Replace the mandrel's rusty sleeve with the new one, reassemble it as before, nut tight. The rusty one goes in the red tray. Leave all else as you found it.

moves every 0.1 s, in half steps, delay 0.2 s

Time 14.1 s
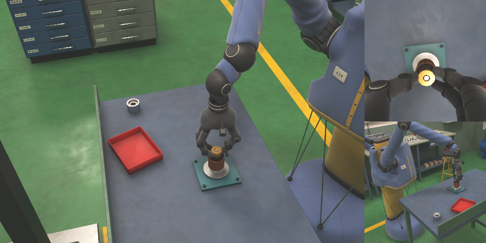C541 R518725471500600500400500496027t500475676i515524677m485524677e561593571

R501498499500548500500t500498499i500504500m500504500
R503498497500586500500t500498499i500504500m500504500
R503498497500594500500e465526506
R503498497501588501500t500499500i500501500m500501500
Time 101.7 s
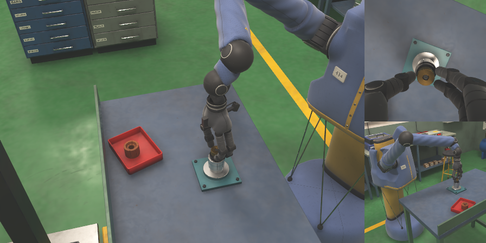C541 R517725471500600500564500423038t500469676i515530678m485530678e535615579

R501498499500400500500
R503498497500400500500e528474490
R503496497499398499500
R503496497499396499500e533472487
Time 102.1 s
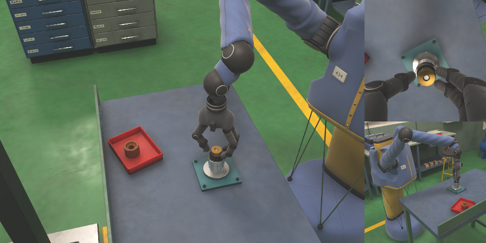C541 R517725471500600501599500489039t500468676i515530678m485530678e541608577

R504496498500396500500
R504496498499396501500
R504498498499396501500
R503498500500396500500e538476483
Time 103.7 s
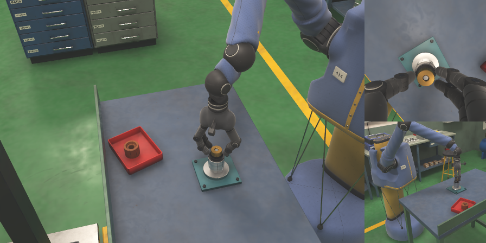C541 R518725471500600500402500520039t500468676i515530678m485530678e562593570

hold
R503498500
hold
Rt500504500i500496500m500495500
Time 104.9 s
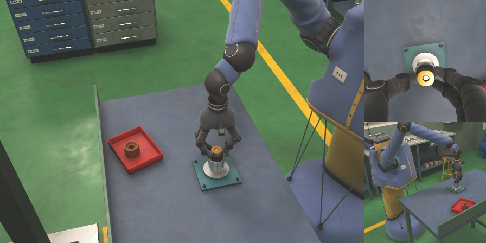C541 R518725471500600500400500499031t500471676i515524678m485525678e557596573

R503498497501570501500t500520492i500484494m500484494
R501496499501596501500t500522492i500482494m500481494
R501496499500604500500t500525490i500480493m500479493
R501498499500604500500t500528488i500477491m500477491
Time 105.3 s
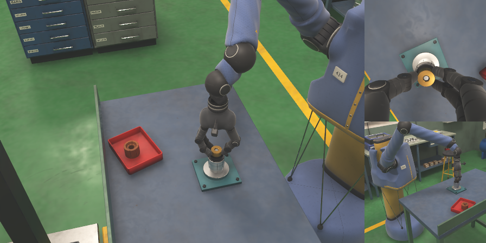C541 R518725471500600500410500544026t500474676i515523678m485524678e552599574

R501498499500604500500t500529487i500477491m500476491
R503496497501604501500
R501496499501602501500
R501496499500600500500e469532501
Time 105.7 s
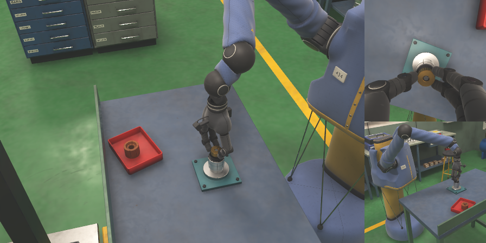C541 R518725471500600500469500595026t500475676i515523678m485524678e543607577

R501496499499600501500
R501496499500600503500
R501496499501598501500
R501496499500598500500e474532498
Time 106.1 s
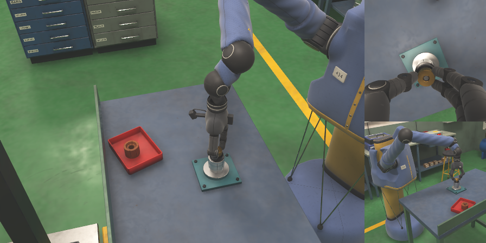C541 R517725471500600500544500590026t500475676i515523678m485524678e536614578

R501498499500600500500
R503496500500600500500
R503496500500600500500e479528499
R503496500501598501500
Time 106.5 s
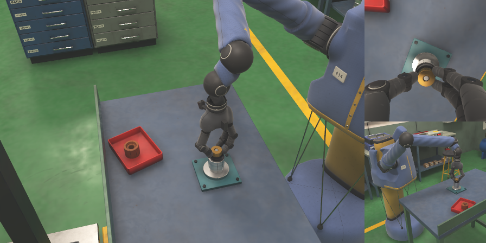C541 R517725471500600500594500535026t500475676i515523678m485524678e530621579

R503496500501596501500
R503496500500596500500e480528498
R503496500499596501500
R504496498501594501500
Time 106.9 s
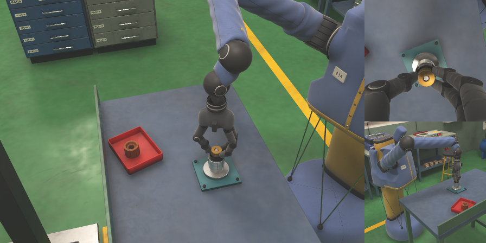C541 R517725471501600500593499462026t500475676i515523678m485524678e526626580

R504496498501590501500e490520493
R504496498500586500500e506494497
R504496498500586500500e506492497
R504496498501586501500
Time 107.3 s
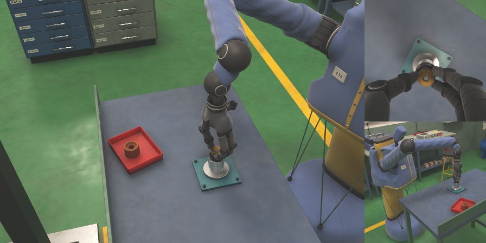C541 R517725472500600500547500412026t500475676i515523678m485524678e524628580

R504496498501584501500e496510496
R504496498500584500500e497504497
R504496498500584500500e503496497
R504496498500584500500e507492495
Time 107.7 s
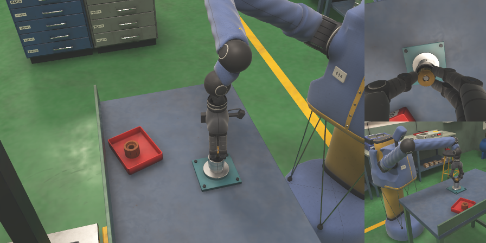C541 R518725472500600500484500401026t500475676i515523678m485524678e524629580

R504496498501588501500
R504496498501594501500e490518493
R504496498500576500500
R504496498500538500500
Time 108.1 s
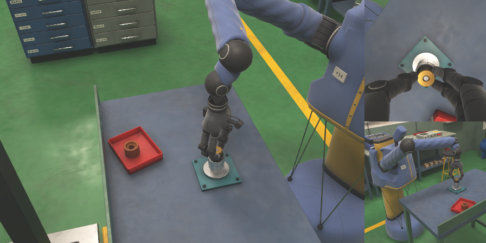C541 R518725471500600500426500433026t500475676i515523678m485524678e524630580

hold
hold
Rt500523490i500481493m500481493e506494497
R503496500500498500500t500509497i500493498m500492498e510486498
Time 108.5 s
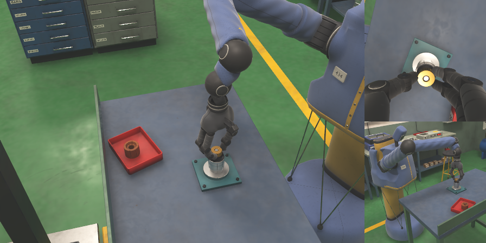C541 R518725471500600500415500447026t500475676i515523678m485524678e523631580

Rt500499500i500501500m500501500e506492497
R503496500500492500500t500498500i500502500m500502500
R503498500500458500500t500497500i500503500m500503500
R501498501500422500500t500497500i500503500m500504500e511486497
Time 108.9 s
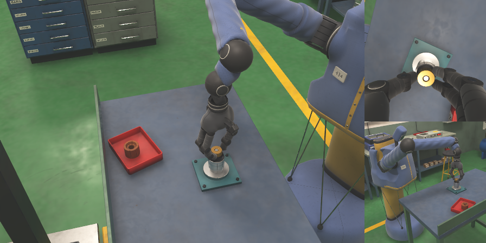C541 R518725471500600500417500444030t500472676i515525678m485526678e524628580

R501498501500406500500i500503500
R503496500500404500500t500499500e517478496
R500498500500404500500i500502500m500502500
R500496500500404500500t500499500i500502500e517478494
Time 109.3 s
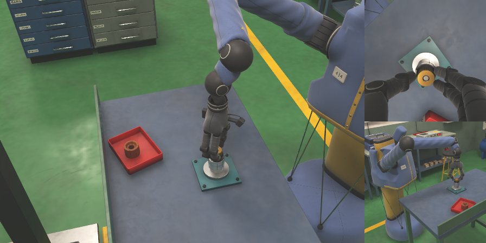C541 R518725472500600500468500405036t500469676i515528678m485529678e528624580

R500496500500404500500
R503498500500404500500e520476494
R501498499500404500500
R501496499500402500500
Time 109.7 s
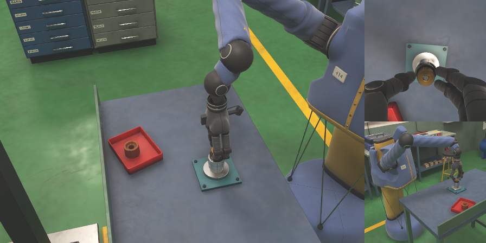C541 R517725472500600500540500408039t500469676i515530678m485530678e532618580

R501496499500402500500e525474491
R501498499500400500500
R503496497500400500500e528474488
R503496497500400500500
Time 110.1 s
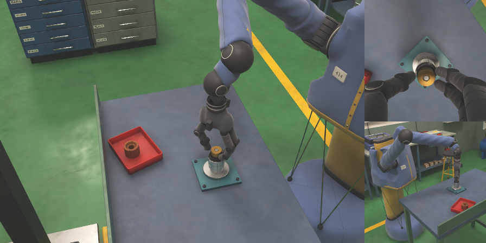C541 R517725471500600500592500461039t500468676i515530678m485530678e538611578

R503496497500398500500e531474487
R503498497500396500500
R504498498500396500500e533472487
R503496500499396499500
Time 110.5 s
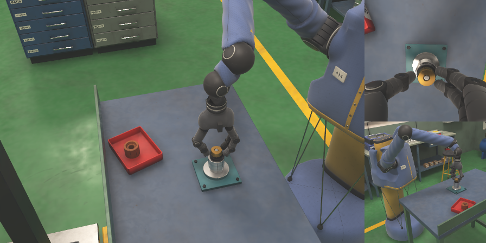C541 R517725471500600501593500537039t500468676i515530678m485530678e545605575

R504496498499396499500e538474486
R504498498500396500500
R504496498499394501500
R504496498497394500500
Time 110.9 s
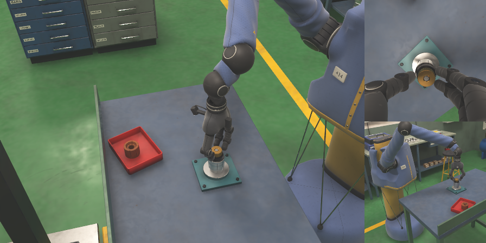C541 R517725471500600501538499593039t500468676i515530678m485530678e555598572

R504496501499396499500
R504498501500402500500e523488483
R506498500500406500500e508496491
R504498501500408500500e497504497
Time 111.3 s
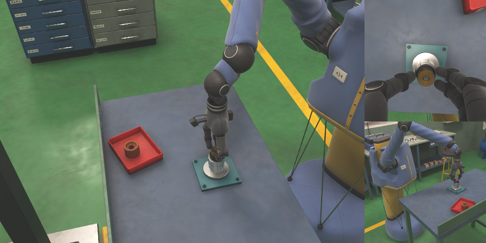C541 R518725471500600500461500592039t500468676i515530678m485530678e562593570

R501498501500408500500e494506500
R503496500500408500500e496504499
R504496501500408500500e494504497
R504498501500408500500e494504497
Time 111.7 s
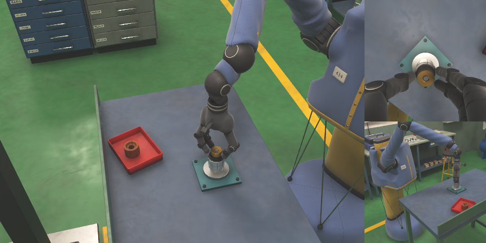C541 R518725471500600500411500545039t500468676i515530678m485530678e562593570

R504498501500430500500e494506497
R503498500500466500500
hold
hold
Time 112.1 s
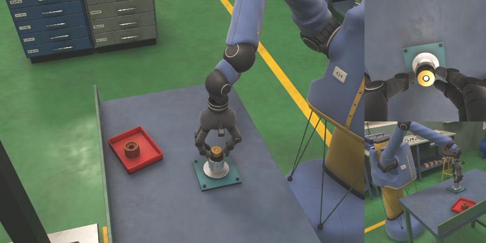C541 R518725471500600500400500496039t500468676i515530678m485530678e562593570

hold
R503496500500502500500t500504500i500495500m500495500e489508498
Re482512502
R503498500500502500500t500504500i500495500m500495500e479514502
Rt500504500i500495500m500495500e480514501
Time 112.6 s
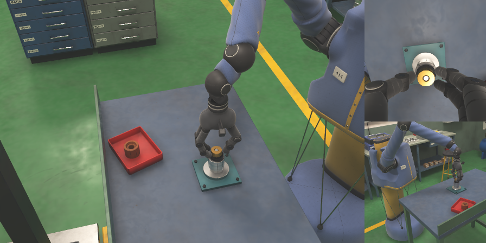C541 R518725471500600500400500496033t500471676i515527678m485527678e561594571

Rt500499500i500499500m500495500e480514501
R503496500500502500500t500505499i500495499m500495499
R504496498500508500500t500517494i500487495m500487495e484512499
R504498498500518500500t500527489i500480492m500480492
